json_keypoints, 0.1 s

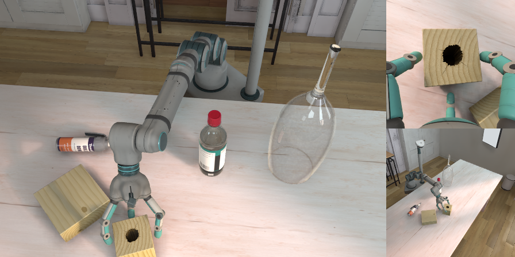R 746 478 65, 35 43 -83, 59 -79 -17, 137, tips 0 -78 179, 68 39 179, -68 39 179. Camera 869 920 1063, -39 -49 -78, -78 63 -1
{"arm": {"points": [704.1, 426.6, 165.2, 699.8, 540.9, 78.6, 792.0, 416.0, 52.3], "thumb": [0.0, -78.3, 178.7], "index": [68.1, 39.3, 178.6], "middle": [-68.2, 39.3, 178.5]}}

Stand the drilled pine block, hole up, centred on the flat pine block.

{"arm": {"points": [706.2, 429.9, 163.1, 702.3, 544.4, 76.8, 794.5, 419.7, 50.5], "thumb": [0.0, -78.1, 178.7], "index": [68.1, 38.7, 178.6], "middle": [-67.9, 39.0, 178.5]}}
